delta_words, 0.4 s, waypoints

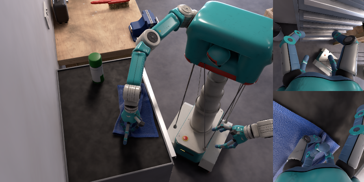R -26 1131 654, -5 95 -29, -98 1 21, 0, tips 0 0 118, 97 0 107, 0 12 125, 18 0 80. L 389 1139 618, -73 67 15, -55 -70 44, 91, tips 0 52 123, 52 0 123, 0 -52 123, -52 0 123. Camera 2109, 0 79 62, 100 0 0

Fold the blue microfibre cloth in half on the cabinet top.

R right 3 up 14 ccw 1t500508494i501500498m500495498r500500500 L right 0 open 1i500500500m500501500r500500500
